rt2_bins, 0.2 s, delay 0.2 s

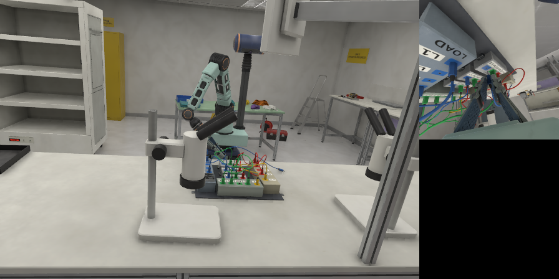R 412 -50 89, 28 68 -67, -93 38 0, 12. Base. Camera 1754 -259 606, -95 10 -31, 8 99 8

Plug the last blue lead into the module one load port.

0 128 128 124 128 128 128 255 128 128 128
